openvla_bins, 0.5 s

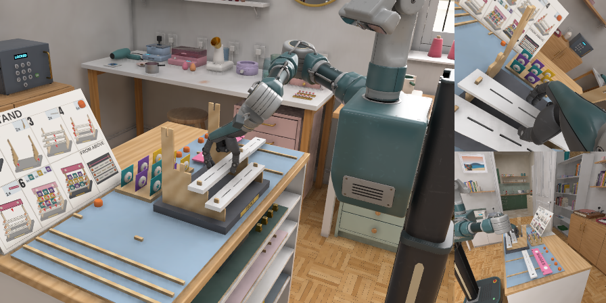R -15 38 1171, -3 91 40, -89 -21 41, 52, tips 15 13 124, 24 80 126, 7 80 125, -10 41 64, -22 40 57. Base. Camera 624, 4 -91 -40

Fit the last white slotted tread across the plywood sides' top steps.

144 88 134 127 129 125 138 128 128 128 128 128 128 128 128 128 128 128 130 129 128 129 128 128 128
